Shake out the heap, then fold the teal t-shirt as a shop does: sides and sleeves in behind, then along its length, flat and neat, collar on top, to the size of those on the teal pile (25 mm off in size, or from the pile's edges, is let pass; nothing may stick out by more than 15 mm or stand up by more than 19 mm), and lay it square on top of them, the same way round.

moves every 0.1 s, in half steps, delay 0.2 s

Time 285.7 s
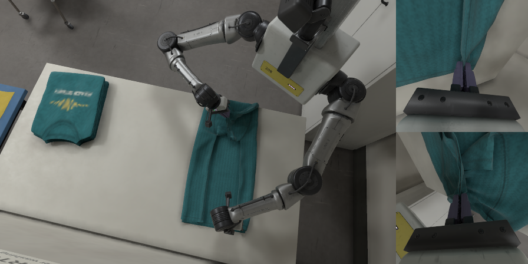C570 R544767371562577487424564512003e476743448 L550778249546588490587453483003e603722286

R481520503 L485508505
R479524503498500501500 L484510506497500497500
R480522501497498500500 L487510503497498497500
R484522503 L488508502
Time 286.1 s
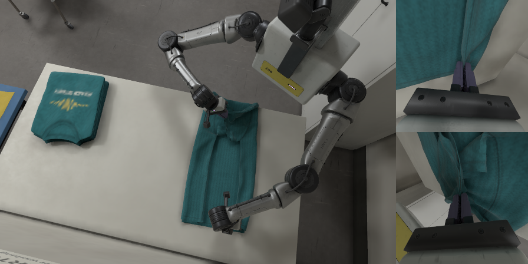C570 R541770371563576487424564511003e476744450 L549779250547588490586452483003e600723288

R486518502 L488506502500500497500
R488512502498500501500 L491506502
R493508501 L494504502499500498500
R497504500
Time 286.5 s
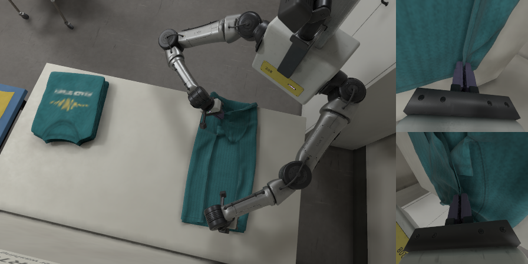C570 R538775372563576486424565510003e477745453 L546781250548587490586451485003e595724292

hold
hold
hold
R498502507 L499500496
